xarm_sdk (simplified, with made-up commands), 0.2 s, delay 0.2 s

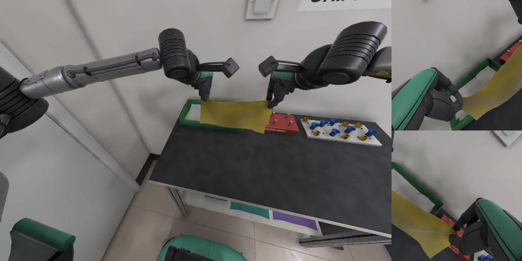R 566 -110 192, 16 2 -99, 98 14 16, 0, tips 14 33 124, 18 45 124, 7 45 63, -10 43 56, -22 42 51. L 556 94 192, 18 -3 -98, -98 13 -18, 0, tips 15 -42 122, 16 -55 124, 6 -45 62, -10 -43 56, -22 -42 51. Base. Head 14 35. Camera 173 22 445, 65 20 -73, 24 -97 -5
right.set_servo_cartesian([566.1, -109.5, 192.3, 170.5, 0.1, 98.4])
right.set_gripper_position(0)
right.move_thumb(13.8, 32.6, 123.5)
right.move_index(17.8, 45.4, 123.5)
right.move_middle(6.5, 44.8, 63.0)
right.move_ring(-10.1, 43.1, 56.0)
right.move_little(-21.9, 41.7, 50.9)
left.set_servo_cartesian([555.9, 94.3, 192.5, -169.6, -0.3, -97.4])
left.set_gripper_position(0)
left.move_thumb(15.3, -42.4, 121.8)
left.move_index(16.4, -55.1, 123.7)
left.move_middle(6.3, -45.0, 62.4)
left.move_ring(-10.0, -43.0, 55.9)
left.move_little(-21.9, -42.0, 51.2)
base.move(0.0, 0.0, 0.0)
head.move(14.2, 35.5)

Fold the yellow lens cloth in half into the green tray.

right.set_servo_cartesian([602.3, -68.9, 191.8, 165.7, 0.0, 98.4])
right.move_thumb(17.2, 51.8, 117.1)
right.move_index(21.1, 28.0, 114.1)
right.move_middle(6.6, 44.3, 63.4)
right.move_ring(-10.6, 42.8, 55.2)
right.move_little(-21.3, 41.0, 51.1)
left.set_servo_cartesian([592.1, 136.1, 192.7, -164.9, 0.1, -97.0])
left.move_thumb(17.4, -54.5, 117.0)
left.move_index(18.8, -41.9, 117.9)
left.move_middle(6.2, -44.3, 63.2)
left.move_ring(-9.9, -42.6, 55.9)
left.move_little(-21.5, -42.0, 51.2)
base.move(0.1, 0.2, 0.0)
